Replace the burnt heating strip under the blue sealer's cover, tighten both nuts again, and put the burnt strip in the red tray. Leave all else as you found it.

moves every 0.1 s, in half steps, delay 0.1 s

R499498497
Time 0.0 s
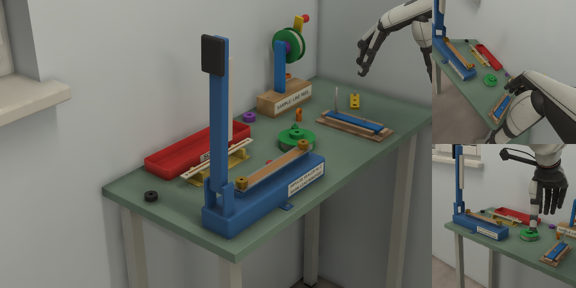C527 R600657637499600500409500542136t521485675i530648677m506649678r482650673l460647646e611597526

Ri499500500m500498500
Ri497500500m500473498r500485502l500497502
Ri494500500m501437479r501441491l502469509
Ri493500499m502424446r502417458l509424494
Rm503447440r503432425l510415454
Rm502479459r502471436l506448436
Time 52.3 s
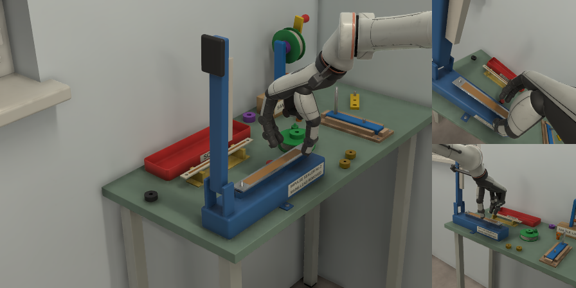C527 R534678594500600500424500565056t522527677i534604678m509605678r486557593l470555584e605589486

R474502480t500499500i500501500m500501500
R475504483
R479506485
R485508489
R492508493
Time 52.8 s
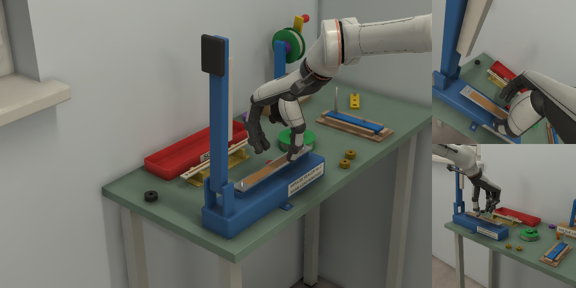C527 R526679589501600500425501566056t521528677i534605678m509605678r486557594l469555585e605589485

R496510495
R499510497500502500500
R500506500
R500500500
hold
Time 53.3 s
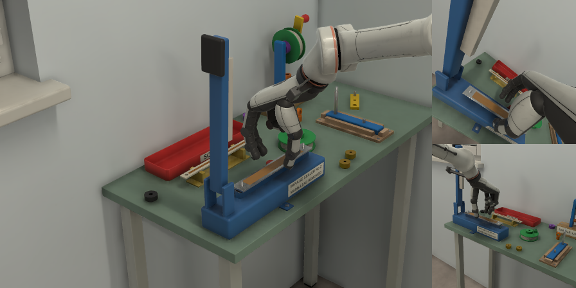C527 R525681588501600500425501567056t521528677i534605678m509605678r486557594l469555585e605589485

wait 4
R500508500t500505500i500495500m500495500
R500516500
R501520498499502502500t500505500i500495500m500495500
R501518498t500504500i500495500m500495500
R502514501t500504500i500495500m500495500
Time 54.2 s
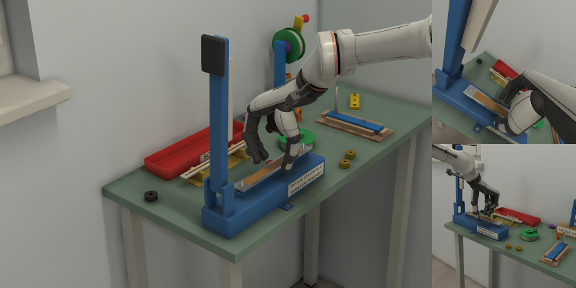C527 R525684588500600500426500567047t522532677i534600678m509600678r486557594l469555585e605589486

R500508500t500504500i500495500m500495500
Rt500505500i500495500m500495500
Rt500505500i500495500m500495500
Rt500505500i500495500m500495500
Rt499505500i500495500m500494500
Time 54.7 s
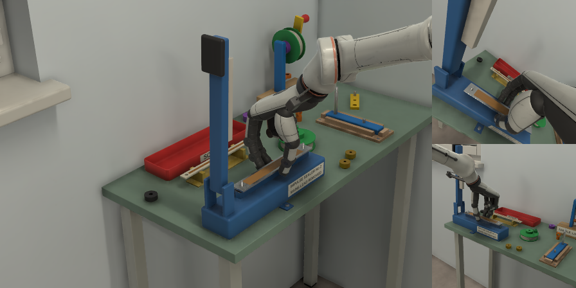C527 R525686588500600499426500567032t522539677i534592678m509592678r486557594l469555585e604588487

Rt500504499i500498499m500498499
Rt501512496i499496498m500495497r500501497l501501497
Rt502520494i499492497m499492496r500500496l501501496
Rt502521494i498490497m499490496r500500496
Rr500500496l501501496
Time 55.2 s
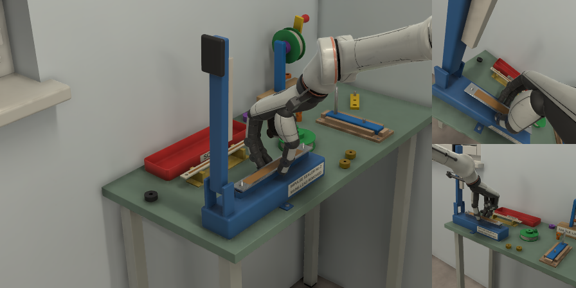C527 R525686588500600499426500567027t522542676i534590678m509590678r486557590l470556581e604588487

Rr500500496
Rr500501496l501501497
R500496500r500501496l500501497
R502492501
R503488499r499501496l500501497
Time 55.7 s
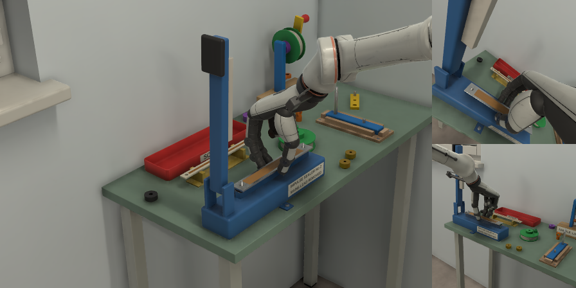C527 R525686588500600499426500567027t522542676i533590678m508590678r486558584l470558576e605588487

R501484498
R500482500r499501497l500501497
R500482500
R500484500r500502498
R501486498
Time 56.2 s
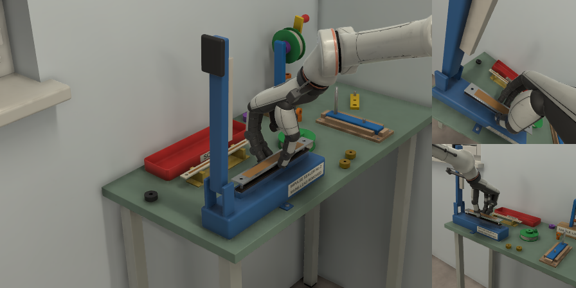C527 R525682588500600500426500567027t522542676i533590678m508590678r486559580l469559572e605589485

hold
R500496500
hold
hold
hold
R510488506
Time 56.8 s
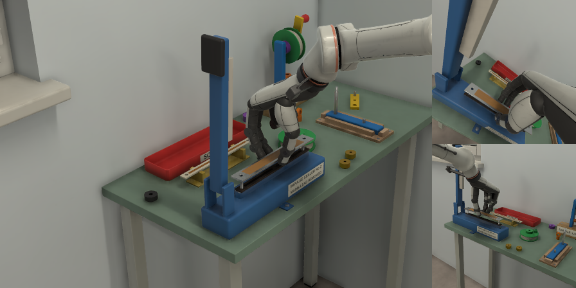C527 R525681588500600499426500567027t522542676i533590678m508590678r486560579l469559572e605589485

R523480516
R544484532500492500500
R562494545500484500500
R575498558500482500500
R580500561500484500500
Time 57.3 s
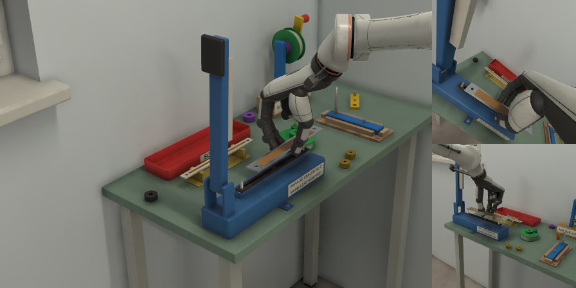C527 R534678595500600500422500563027t522542676i533590678m508590678r486560579l469559572e604588486

R584500563498484499500
R582500562498484499500
R582500562501482498500
R580504561501482498500t501520494r499501500
R571522553499484497500
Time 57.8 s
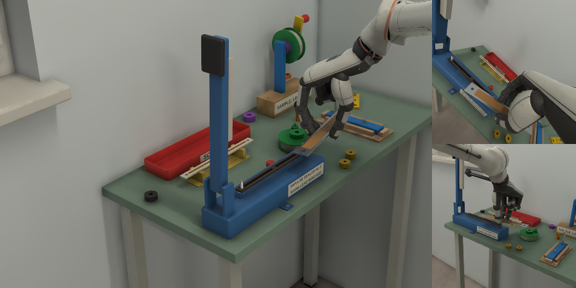C527 R556677612499600500413499549027t522542676i533590678m508590678r486560579l469559572e602589501

R556544542499488497500
R535566527
R520576514501498498500
R510566503
R503548499
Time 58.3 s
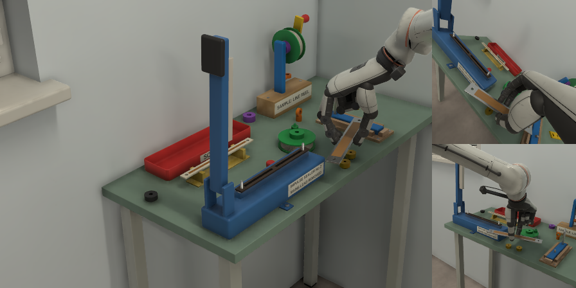C527 R570693622500600499409500540027t521542676i533590678m508590678r485561580l469559572e603593518

R498530499
R498520499
R499508497
hold
hold
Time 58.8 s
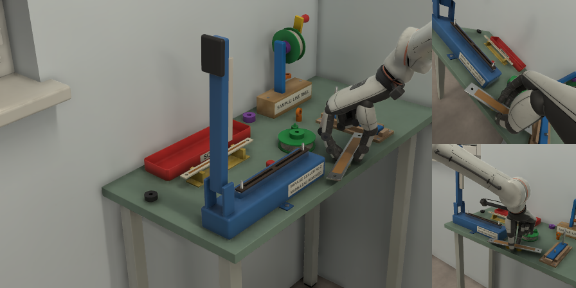C527 R570700622500600499409500541027t522542676i533590678m508590678r485561580l469559572e603594520

hold
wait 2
R500500500t500510498i500495499m500495498
R500502500t501500500i500499500m500499500
Rt500499500i500501500m500501500
Rt500499500i500502500m500502500
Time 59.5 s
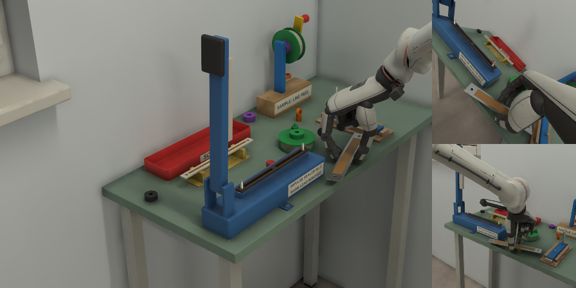C527 R570700622500600499409500541029t522540677i533590678m509590678r485561580l469559572e603594520

Rt500499500i500503500m500503500
Rt500498500i500503500m500503500
Rt500497500i500503500m500503500
Rt500498500m500503500r500500504l501498504
R499494497t500498500i500502500m500503500r500499506l500498504
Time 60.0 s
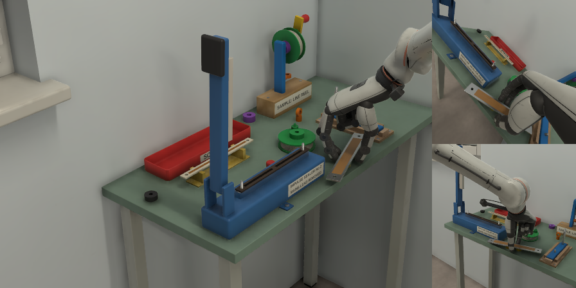C527 R570700622500600499409500541037t522537677i533595678m509595678r485560581l469559573e603594520

R499480497t500498500i500503500m500503500r501495507l500497508
R499460497r501498508l500499505
R496434495r501499507l500500504
R488416489t500499500r500501505l501500502
R472416477500504500500r499500503l501500502
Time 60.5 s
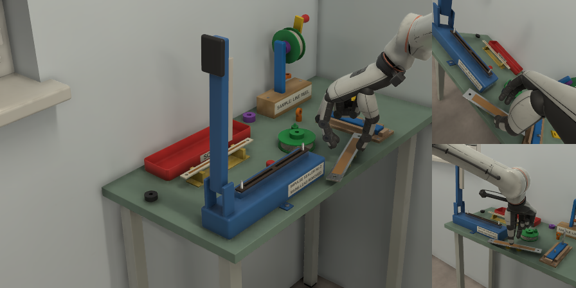C527 R569686621500600500409500541041t521535676i533598678m509598678r487557592l469556581e603592514

R454434464500508500500l501500502
R436462451500514500500l501500502
R426488443500518500500
R419498437499518502500l500499501
R417498436502518501500l500499501
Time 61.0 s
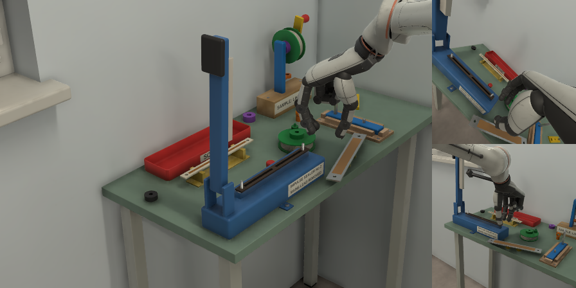C527 R554678610500600500414500551042t521535676i533598678m509598678r486557594l470556584e602589500

R414498434502518501500
R417498436501516503500
R430498445499516502500
R445500456499518502500
R454506464
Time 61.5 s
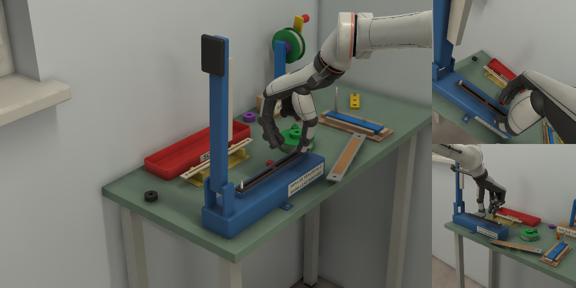C527 R531678592500600500425500566042t521535676i533598678m509598678r486557594l469555584e605589485

R461514468
R476520481500500500500
R491520492
R498512499
hold
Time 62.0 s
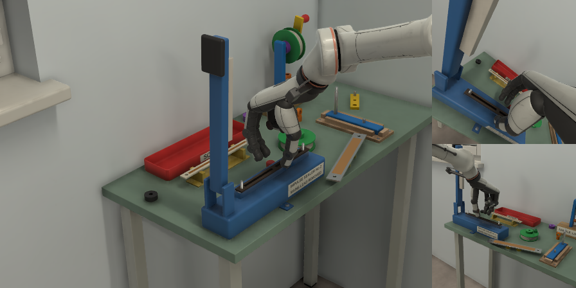C527 R525682588500600500426500567042t521535676i533598678m509598678r486557594l469555584e605589485

hold
hold
hold
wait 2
R501508498t500505500i500496500m500495500
R501516498
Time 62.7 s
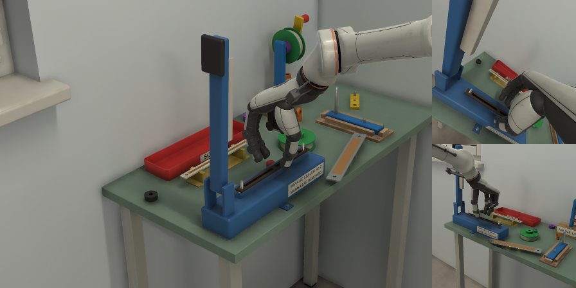C527 R525682588500600500426500567042t521535676i533598678m509598678r486557594l469555584e605589485

R502520501i500496500m500495500
R502518501t500504500i500495500m500495500
R500514500m500495500
R500508500t500504500i500495500m500495500
Rt500504500i500495500m500495500
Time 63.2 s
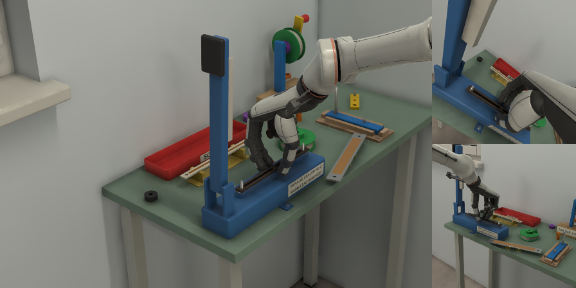C527 R525687588500600500426500567025t522543676i533590678m509588678r486557594l469555584e604588487

R501500498t500504500i500495500m500495500
Rt500504500i500495500m500495500
Rt500504500i500495500m500495500
Rt500499500i500495500m500500499
Rt500502499i500499499m500498498
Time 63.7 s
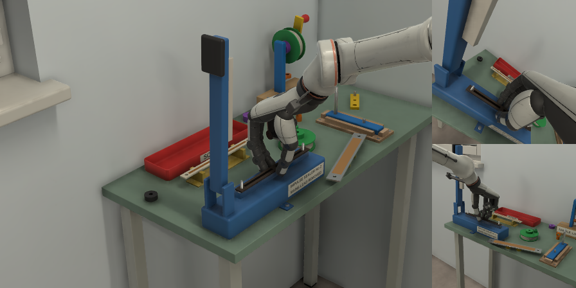C527 R525687588500600500426500567015t522547677i534583678m509583679r486557594l469555584e604588487

Rt500509498i499497499m500495498r500500497l501501498
Rt501514496i499495498m500493498r500500496l501501496
Rt501515496i499493498m500492498r500500496
Rm500492497r500500496l501501496
Ri499492497r500500496l501501497
R500496500r500501496l501501497
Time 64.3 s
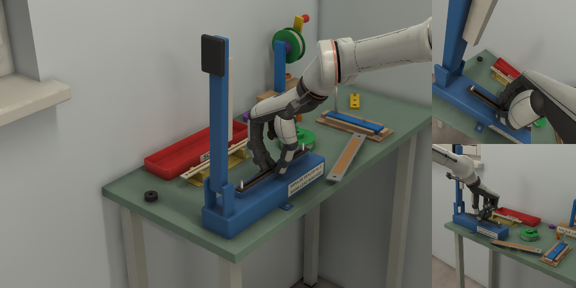C527 R525687588500600500426500567013t522548676i534583678m509583678r486557589l470557580e604588487

R500492500t501514496r500501496l500501497
R501486498
R501480498i498493498r500501496l500501497
R500478500
R502478501r500501497l500501497
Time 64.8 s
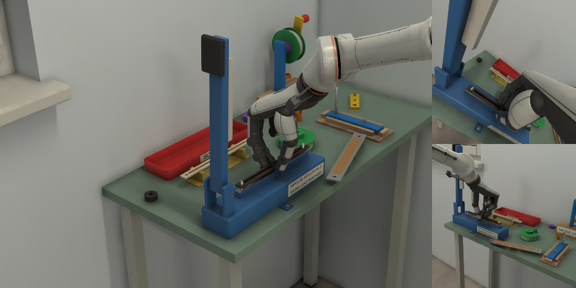C527 R525684588500600500426500567013t522548676i534582678m510583678r486558583l469559575e605589486

R503480499r500502498
R501484498
Rt502515496r499502498
hold
hold
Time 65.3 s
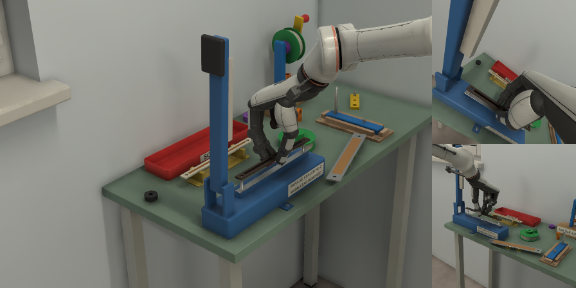C527 R525681588500600500426500567013t522548676i533582678m510582678r486560580l469559572e606589485

hold
hold
R494488510
R481478524502500501500
R463482543503500502500
R448494562508500502500
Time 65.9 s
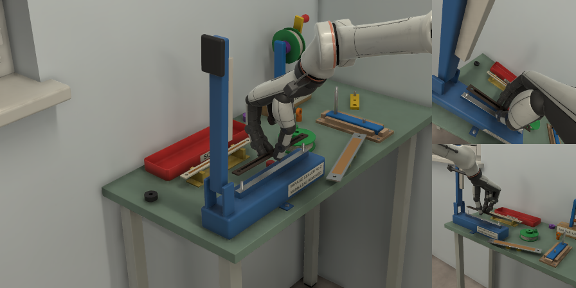C527 R523678590500600500426499567013t522548677i533582678m510582678r486561579l469559572e604588487

R437498577510500503500
R433498579510500503500
R434498582510500503500
R432498581510500503500
R432498581511502504500
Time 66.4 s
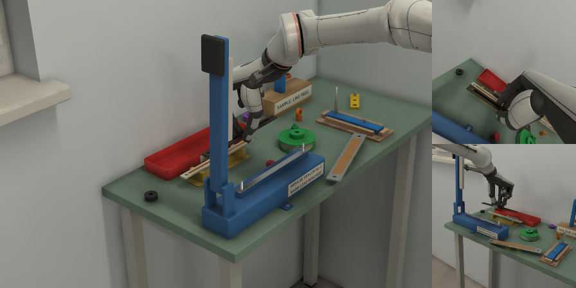C527 R507677611499600507426495567013t522548677i533582678m510582678r486561579l469559572e592591505

R432500581511500504500
R433502579511500504500
R437510577513500505500
R452530558
R470550536
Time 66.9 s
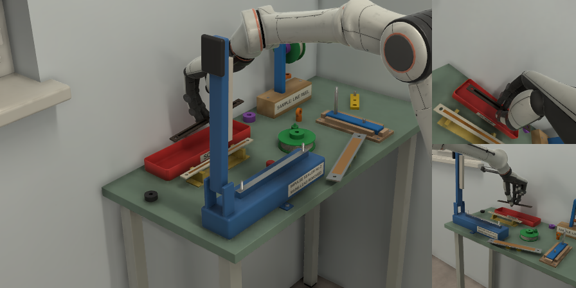C527 R488679634497599514426488566013t522548677i533582678m510582678r486561579l469559572e578600524

R486546515
R495528504
R501512498
hold
hold
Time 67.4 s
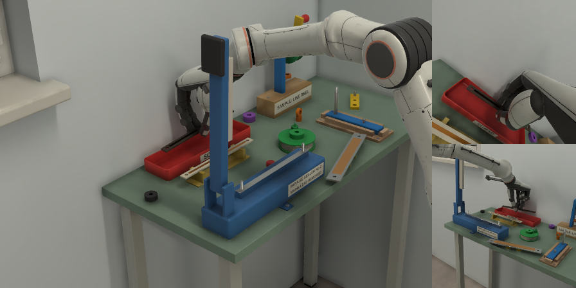C527 R484689639496599516426486566013t522548677i533582678m510582678r485561579l469559572e574604529

hold
hold
R499508495505502496500
R497520489509502492500
R498526487511502488500
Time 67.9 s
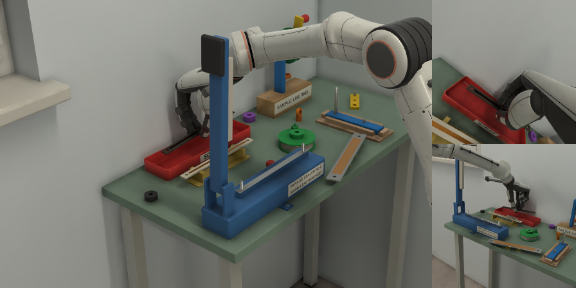C527 R484690638498598519427486566013t522548677i533582678m510582678r485561579l469559572e574604529

R500522493513500489500
R498514496509500492500
R498510496506500494500
R499506497505500496500
R502506497505500496500
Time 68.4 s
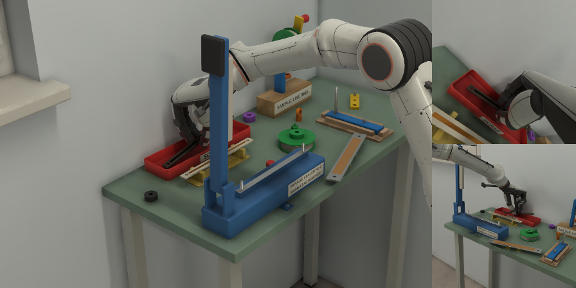C527 R483695638506596527426486566013t522548677i533582678m510582678r485561579l469559572e571604527

R501502498
hold
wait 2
R503500499t501507498i500497499m499496498
Rt501500500i500499500m500499500
R501500498t500499500i500501500m500501500
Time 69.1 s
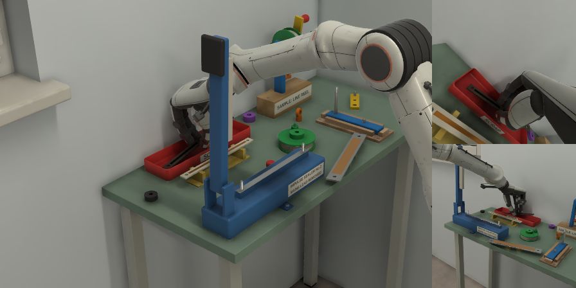C527 R484696638507596528426486565013t522548677i534583678m509583678r485561579l469559572e571604527

Rt500499500i500502500m500502500
Rt500499500i500502500m500503500
Rt500498500i500503500m500503500
Rt499496500i500505500m500506500r500498505l501498504
Rt499497500l500498504
